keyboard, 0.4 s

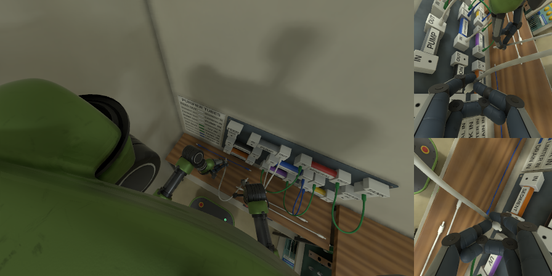R 222 850 159, 5 82 57, -11 -56 82, 0, tips 0 6 139, 12 19 147, -12 -19 99. L 90 745 243, 81 56 19, -39 75 -53, 0, tips 0 -7 137, 12 -20 147, -12 19 98. Base. Camera 1795, 0 87 50, 100 0 0

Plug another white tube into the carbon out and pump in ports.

R> d25 r37 w48 k2 q12 j2 L> d66 r36 w19 i1 e12 l7
